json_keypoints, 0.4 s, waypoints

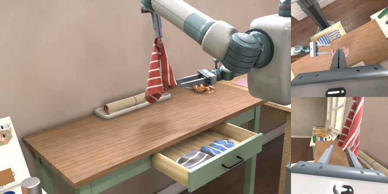R 584 3 1081, 42 90 -11, 91 -42 0, 56. L 655 79 1326, -32 12 -94, 35 94 0, 2. Base. Camera -589 1182 1622, 73 -59 -34, -64 -77 -4
{"right": {"points": [533.9, -105.2, 1094.1, 549.5, 18.9, 1080.5, 618.6, -13.1, 1080.6]}, "left": {"points": [693.7, 64.4, 1438.4, 659.0, 89.6, 1325.7, 651.2, 68.7, 1325.7]}, "base": [0.0, 0.0, 0.000]}

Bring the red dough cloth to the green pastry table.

{"right": {"points": [515.7, -89.6, 1098.0, 543.8, 32.4, 1085.1, 609.3, -6.4, 1085.1]}, "left": {"points": [693.8, 64.9, 1438.5, 658.8, 89.2, 1325.8, 651.6, 70.0, 1325.8]}, "base": [-0.1, 0.0, 0.000]}
